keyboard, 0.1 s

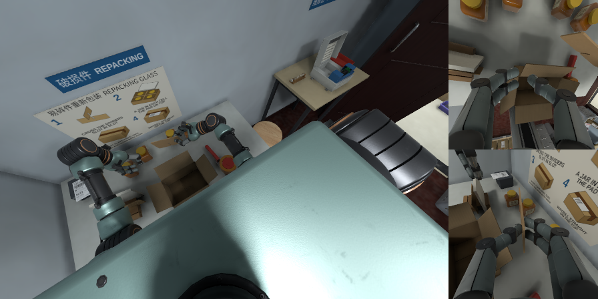R -234 643 372, -85 53 -3, -11 -11 99, 0, tips 0 -8 145, 12 7 146, -12 7 146. L -394 639 230, 20 97 16, 75 -25 61, 14, tips 0 16 145, 12 -15 146, -12 -15 146. Base. Camera 902, 0 90 44, 100 0 0

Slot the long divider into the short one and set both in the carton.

L> a5 f6 s9 i1 e6 j3
